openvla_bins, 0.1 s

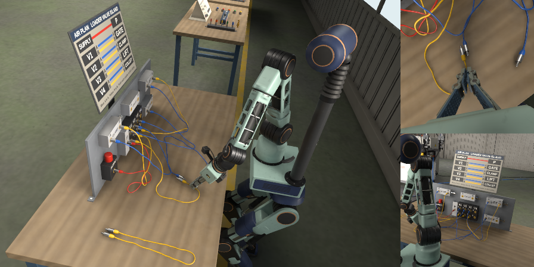R -23 213 1289, -51 50 70, 53 -46 72, 2. Base. Camera 955, 11 -80 -59

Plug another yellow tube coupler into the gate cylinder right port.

130 129 127 128 128 128 0 128 128 128
